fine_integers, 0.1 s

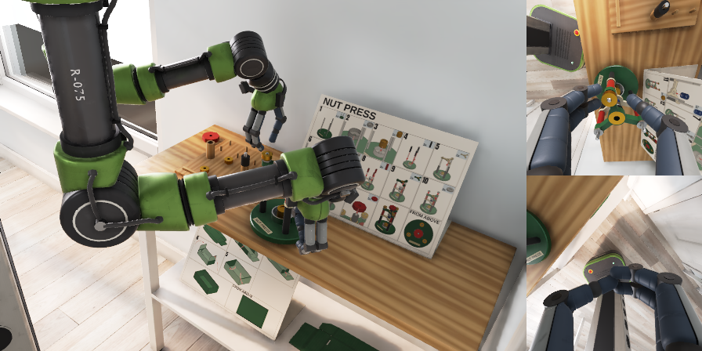R 422 -256 177, 0 0 -100, -28 -96 0, 0, tips 0 -4 128, 12 4 130, -12 5 130. L 525 59 223, 0 -1 -100, 97 24 0, 35, tips 0 26 146, 12 -25 147, -12 -26 147. Base. Camera -32 -770 770, 47 69 -55, 85 -52 7
42196,-25569,17682,-31046,4500,-51,0,0,-420,12815,1152,376,13044,-1152,535,13037,52465,5867,22326,19328,24752,-96,3464,0,2619,14560,1151,-2542,14694,-1151,-2568,14674,0,0,0

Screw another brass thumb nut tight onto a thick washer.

42199,-25553,17688,-31046,4500,-45,0,0,-381,12808,1151,357,12960,-1151,482,13005,53068,11471,21716,17616,26069,-257,3490,0,2604,14518,1152,-2529,14699,-1151,-2624,14631,1,3,-2
